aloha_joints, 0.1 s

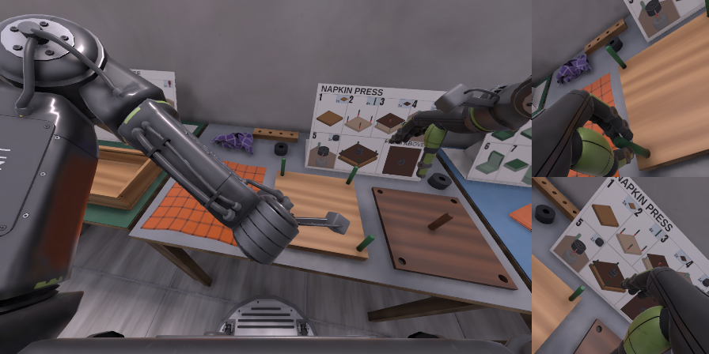R joints 62 72 -28 123 75 -97 40, 420 -334 227, 0 1 -100, 100 -1 0, 96, tips 15 -12 123, 21 106 124, 4 106 125, -13 107 122, -28 104 102. L joints 116 5 -106 135 68 -86 133, 311 -21 103, 3 -2 -100, -100 0 -3, 5, tips 15 -35 124, 24 -55 125, 6 -56 125, -10 -43 56, -22 -42 51. Torso joints 331. Base. Head 0 48. Camera 100 -2 502, 67 0 -74, 0 -100 0
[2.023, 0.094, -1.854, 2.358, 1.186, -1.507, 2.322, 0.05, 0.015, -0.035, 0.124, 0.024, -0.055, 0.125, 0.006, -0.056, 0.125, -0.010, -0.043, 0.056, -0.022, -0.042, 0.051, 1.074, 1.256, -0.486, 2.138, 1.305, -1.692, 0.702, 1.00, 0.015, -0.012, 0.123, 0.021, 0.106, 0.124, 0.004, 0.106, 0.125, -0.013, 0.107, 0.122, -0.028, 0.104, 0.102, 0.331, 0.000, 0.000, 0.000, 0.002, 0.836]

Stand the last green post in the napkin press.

[2.011, 0.090, -1.868, 2.357, 1.167, -1.505, 2.329, 0.00, 0.014, -0.046, 0.121, 0.023, -0.051, 0.124, 0.005, -0.049, 0.121, -0.010, -0.043, 0.056, -0.021, -0.042, 0.051, 1.074, 1.255, -0.486, 2.138, 1.305, -1.693, 0.702, 1.00, 0.015, -0.012, 0.123, 0.021, 0.106, 0.124, 0.004, 0.106, 0.125, -0.013, 0.107, 0.122, -0.028, 0.104, 0.102, 0.331, 0.000, 0.000, 0.000, 0.001, 0.836]
